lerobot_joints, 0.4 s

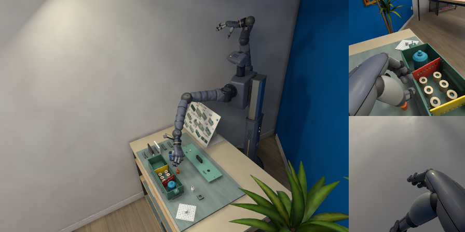R joints 163 12 -53 74 87 -104 36, 222 9 825, 68 7 -73, 59 54 60, 96, tips 15 -12 123, 21 106 124, 4 106 125, -13 107 122, -28 104 102. L joints 100 45 119 74 10 13 -74, 140 880 121, 10 49 -87, 89 -43 -15, 14, tips 15 -32 124, 24 -62 125, 6 -62 125, -10 -40 66, -21 -39 60. Torso joints 696. Base. Camera -627 1666 1219, 56 -63 -53, -78 -62 -10
{"right_j1.pos": 162.7, "right_j2.pos": 12.4, "right_j3.pos": -53.2, "right_j4.pos": 73.7, "right_j5.pos": 87.4, "right_j6.pos": -103.9, "right_j7.pos": 36.1, "right_grip.pos": 100, "right_thumb_x.pos": 14.9, "right_thumb_y.pos": -12.1, "right_thumb_z.pos": 123.1, "right_index_x.pos": 21.1, "right_index_y.pos": 105.6, "right_index_z.pos": 124.2, "right_middle_x.pos": 3.9, "right_middle_y.pos": 106.3, "right_middle_z.pos": 125.3, "right_ring_x.pos": -12.5, "right_ring_y.pos": 106.7, "right_ring_z.pos": 121.6, "right_little_x.pos": -28.1, "right_little_y.pos": 104.4, "right_little_z.pos": 102.2, "left_j1.pos": 100.2, "left_j2.pos": 45.4, "left_j3.pos": 118.8, "left_j4.pos": 73.6, "left_j5.pos": 9.6, "left_j6.pos": 12.5, "left_j7.pos": -74.4, "left_grip.pos": 15, "left_thumb_x.pos": 14.9, "left_thumb_y.pos": -32.4, "left_thumb_z.pos": 123.7, "left_index_x.pos": 23.6, "left_index_y.pos": -61.8, "left_index_z.pos": 125.3, "left_middle_x.pos": 6.4, "left_middle_y.pos": -61.6, "left_middle_z.pos": 124.9, "left_ring_x.pos": -10.3, "left_ring_y.pos": -39.9, "left_ring_z.pos": 65.8, "left_little_x.pos": -21.4, "left_little_y.pos": -39.2, "left_little_z.pos": 59.8, "t1.pos": 695.7, "forward.pos": 0.0, "left.pos": 0.0, "turn_left.pos": 0.0}

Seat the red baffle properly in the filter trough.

{"right_j1.pos": 162.6, "right_j2.pos": 12.6, "right_j3.pos": -53.2, "right_j4.pos": 73.8, "right_j5.pos": 87.5, "right_j6.pos": -103.9, "right_j7.pos": 36.0, "right_grip.pos": 100, "right_thumb_x.pos": 14.9, "right_thumb_y.pos": -12.0, "right_thumb_z.pos": 123.1, "right_index_x.pos": 21.1, "right_index_y.pos": 105.6, "right_index_z.pos": 124.3, "right_middle_x.pos": 3.9, "right_middle_y.pos": 106.3, "right_middle_z.pos": 125.3, "right_ring_x.pos": -12.6, "right_ring_y.pos": 106.7, "right_ring_z.pos": 121.6, "right_little_x.pos": -28.2, "right_little_y.pos": 104.3, "right_little_z.pos": 102.2, "left_j1.pos": 90.5, "left_j2.pos": 62.4, "left_j3.pos": 125.7, "left_j4.pos": 42.5, "left_j5.pos": 15.5, "left_j6.pos": 32.6, "left_j7.pos": -73.7, "left_grip.pos": 17, "left_thumb_x.pos": 14.5, "left_thumb_y.pos": -31.4, "left_thumb_z.pos": 123.8, "left_index_x.pos": 23.6, "left_index_y.pos": -62.1, "left_index_z.pos": 125.3, "left_middle_x.pos": 6.4, "left_middle_y.pos": -62.3, "left_middle_z.pos": 125.0, "left_ring_x.pos": -10.5, "left_ring_y.pos": -39.9, "left_ring_z.pos": 65.8, "left_little_x.pos": -21.3, "left_little_y.pos": -39.0, "left_little_z.pos": 60.1, "t1.pos": 695.5, "forward.pos": 0.0, "left.pos": 0.0, "turn_left.pos": 0.0}
